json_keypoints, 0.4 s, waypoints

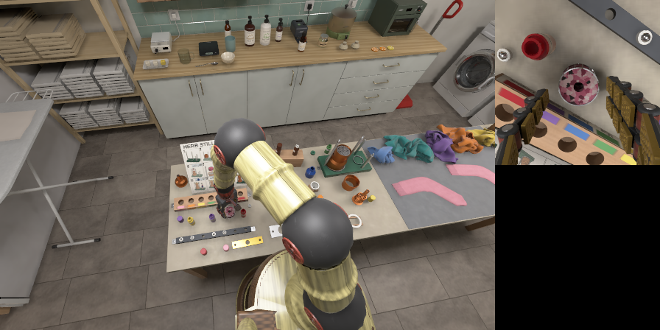R 437 272 867, 0 0 -100, -67 74 0, 73. Base. Camera 48 194 1894, 53 -2 -84, -3 -100 0
{"arm": {"points": [437.6, 272.1, 987.3, 468.5, 237.4, 867.3, 406.4, 306.3, 867.3]}, "base": [0.0, 0.0, 0.000]}

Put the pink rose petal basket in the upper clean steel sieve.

{"arm": {"points": [435.7, 272.7, 952.4, 462.4, 234.6, 832.4, 407.8, 309.5, 832.3]}, "base": [0.2, 0.0, 0.000]}
